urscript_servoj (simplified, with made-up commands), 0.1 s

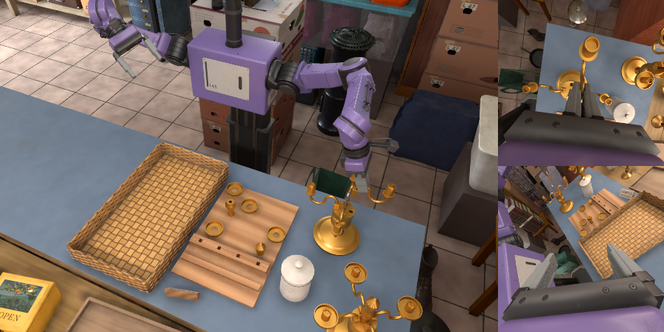R joints 142 68 79 110 120 88 -34, 399 -152 434, 17 74 -66, 88 -41 -24, 94. L joints 153 57 28 68 58 118 43, 496 609 296, 0 34 -94, 100 0 0, 9. Torso joints 831. Base. Camera 1272 596 1101, -64 -28 -72, -40 92 1
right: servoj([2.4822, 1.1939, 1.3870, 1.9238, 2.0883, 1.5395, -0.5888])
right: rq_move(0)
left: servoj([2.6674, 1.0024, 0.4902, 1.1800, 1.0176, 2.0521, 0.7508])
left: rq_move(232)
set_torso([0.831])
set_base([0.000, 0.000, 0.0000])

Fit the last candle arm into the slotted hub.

right: servoj([2.4823, 1.1947, 1.3871, 1.9241, 2.0882, 1.5399, -0.5891])
left: servoj([2.6742, 1.0105, 0.4866, 1.1933, 1.0116, 2.0506, 0.7576])
left: rq_move(255)
set_base([0.000, 0.000, 0.0001])
